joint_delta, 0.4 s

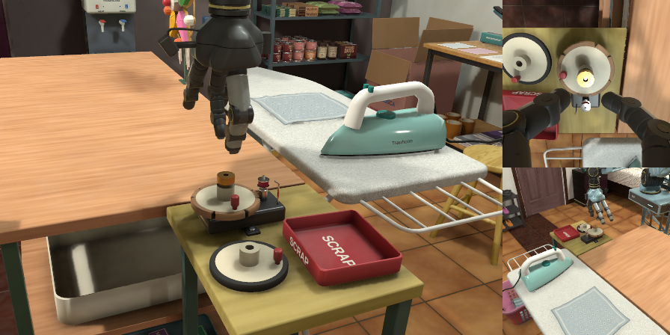R joints -70 55 -85 110 -122 -75 49, 635 156 164, 0 0 -100, -13 99 0, 36, tips 0 -31 176, 30 124 157, 0 29 178, -30 124 157. Torso joints 482. Camera 497 -562 432, 22 88 -41, 97 -23 4

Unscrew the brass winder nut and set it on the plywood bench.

R499571458505559448879501t500500500i500501500m500500500r500501500
